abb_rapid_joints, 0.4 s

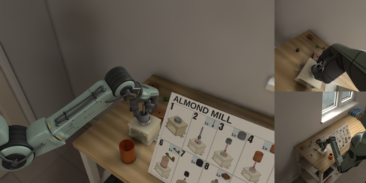R joints 36 13 102 17 -82 -26, 573 -264 119, 1 0 -100, 99 -13 1, 30, tips 19 31 149, 30 80 150, 8 81 150, -13 51 67. Torso joints 752. Camera 24 -589 727, 66 42 -62, 49 -87 -6
MoveAbsJ [35.9,13.1,101.9,17.0,-81.6,-26.0], vmax, fine, tool0;
g_MoveTo 30.1;
Set_thumb [19.3,31.2,148.8];
Set_index [30.5,79.7,150.2];
Set_middle [8.0,81.2,149.9];
Set_ring [-13.4,51.3,67.2];
Set_torso [751.7];

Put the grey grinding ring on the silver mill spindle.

MoveAbsJ [36.0,12.6,101.0,17.1,-80.1,-26.5], vmax, fine, tool0;
g_MoveTo 15.3;
Set_thumb [19.3,37.2,147.3];
Set_index [30.5,76.2,149.2];
Set_middle [8.0,77.7,148.9];
Set_ring [-13.4,51.4,67.2];
